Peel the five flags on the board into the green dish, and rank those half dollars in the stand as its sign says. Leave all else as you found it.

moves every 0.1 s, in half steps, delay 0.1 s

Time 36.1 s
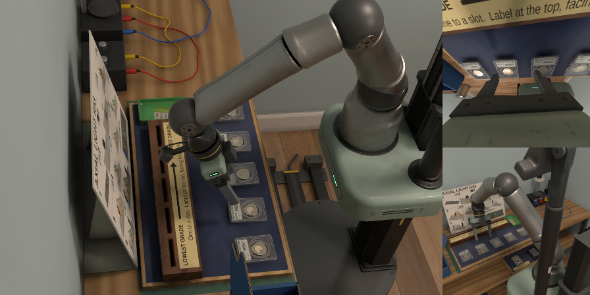C551 R529793456546589498491507599078e575689477

R513524473510498494500
R507512490504500497500
hold
R498500499
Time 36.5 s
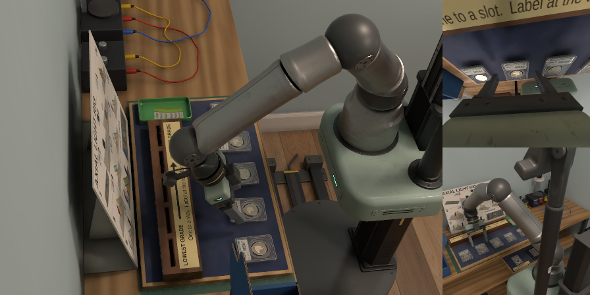C551 R532797450550587506490500599078e574694469

hold
hold
hold
R499512502
R499526502
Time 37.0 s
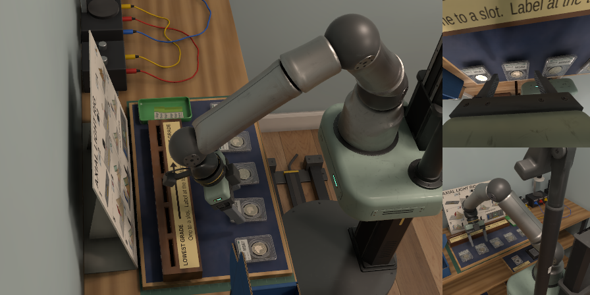C551 R532797450549587505490500599078e574694469

R500530500
R500526500498498499500
R500516500
R500508500500500500500
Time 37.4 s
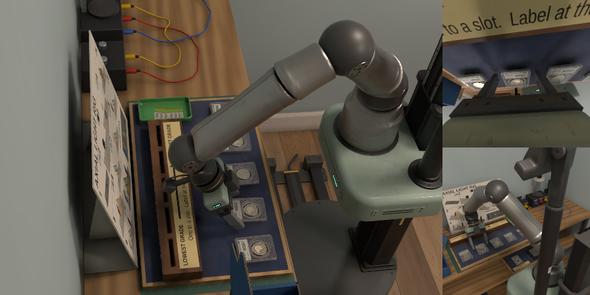C551 R532803450550587505489501599078e571697468

hold
hold
R500500500500500500460
R500500500500500500460
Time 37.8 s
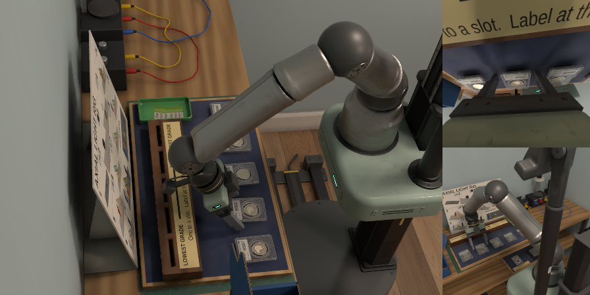C551 R532804450550587505489500599073e571697467

R500500500500500500460
R500500500500500500490
R500498500500500500490
R500490500500500500490
R500480500
R500474500
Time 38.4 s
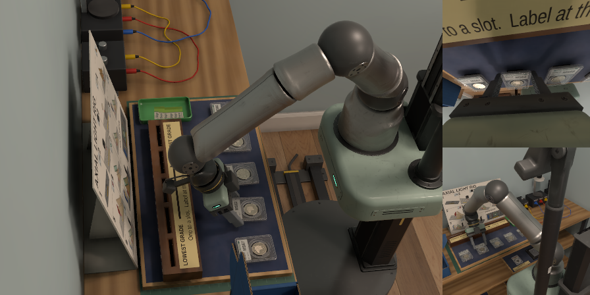C551 R532803450550587505489500599062e571697468

R500472500
R500482500
hold
hold
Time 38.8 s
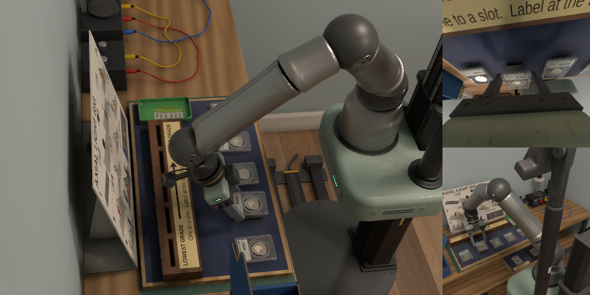C551 R532798450550587505489501599062e573695469

R498492495500500509500
R494484490497500519500
R491476487498500528500
R486474484497500534500
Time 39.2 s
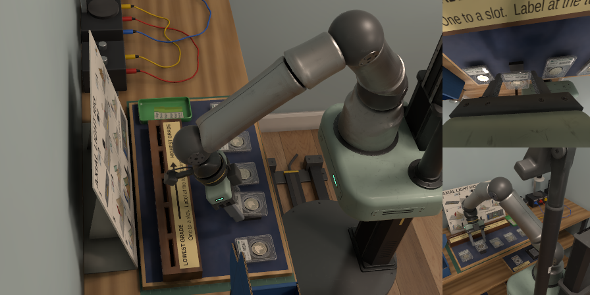C551 R531796449544590504489500599062e576692471

R486472480495498538500
R483472480495498538500
R482474478496500536500
R480476477496500536500
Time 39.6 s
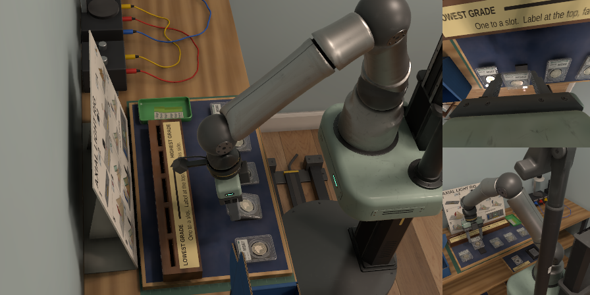C551 R528790445517598501488501599062e587684476

R477478475495500538500e543484512
R476480472495498538500
R471482468496498536500
R468484466496500536500
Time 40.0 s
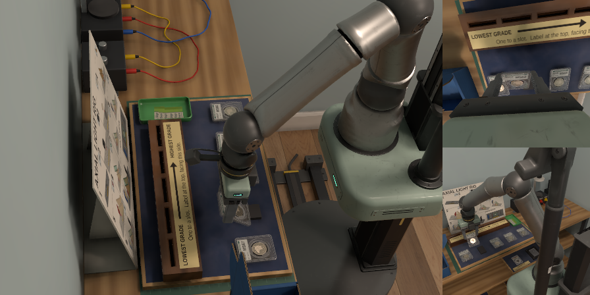C551 R523785439489599498487501599062e596681479

R466486465495500538500
R465488463495500538500
R464488464496500536500
R464488464496500536500
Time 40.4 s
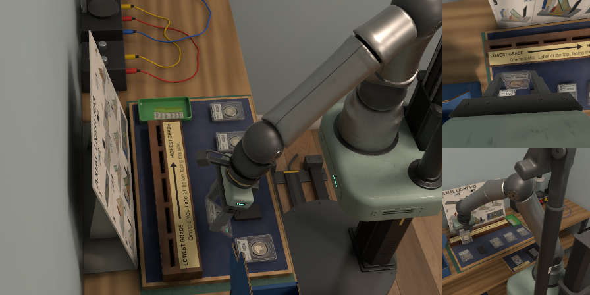C551 R515782432462592494487501599062e602681476

R464488464495498538500
R464488464495498538500
R464490469495500538500
R461494474497500538500
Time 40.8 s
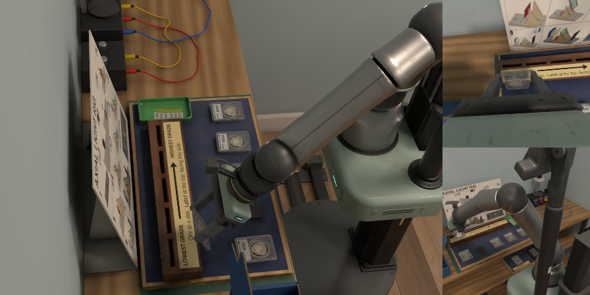C551 R507780424438578491486501599062e611686466

R460500482497500538500
R461506490496500536500
R471512495496500527500
R483516498497500519500
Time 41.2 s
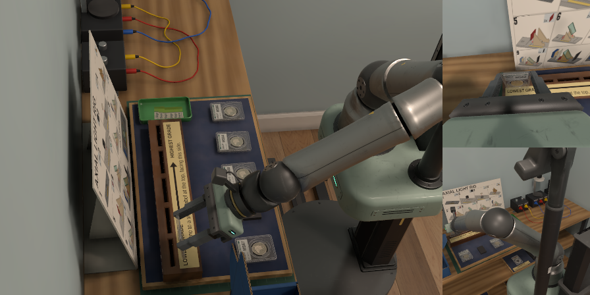C551 R498779420419557489486500599062e621701448

R493512501
hold
R499500502500500500500
hold
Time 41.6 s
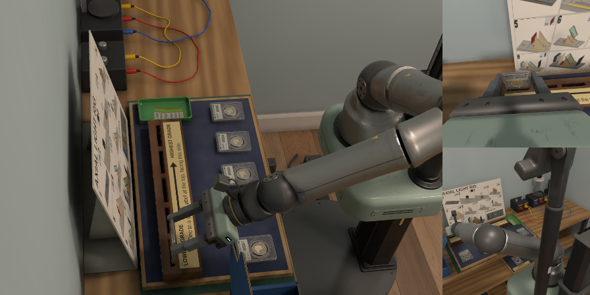C551 R496782419414550488486500599062e624709441

hold
R500502500
R498506499
R497508501
R499510502
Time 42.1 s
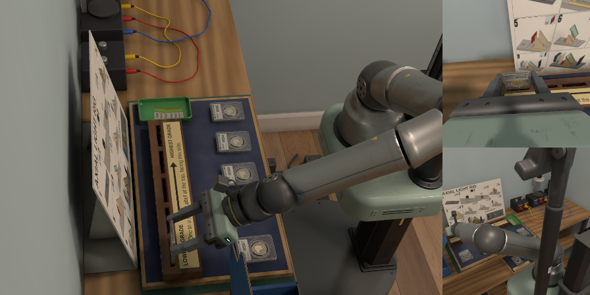C551 R496783419414550488486500599062e624710441

R500512500
R500512500
R498512499
R500510500
